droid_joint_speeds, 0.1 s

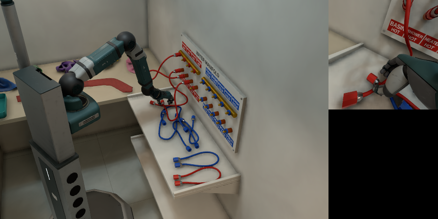R joints 5 63 102 -31 29, 658 -20 805, 23 27 -94, 89 -46 8, 40, tips 17 18 124, 21 72 124, 4 73 125. Torso joints 718. Base. Camera -600 -1247 2046, 58 56 -59, 70 -72 0

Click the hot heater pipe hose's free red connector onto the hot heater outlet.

[0.10, -0.28, 0.28, 0.03, -0.01, 0.54, -0.006, 0.023, -0.001, 0.001, -0.006, 0.009, 0.000, 0.000, 0.000, -0.002, 0.000, 0.000, 0.00]
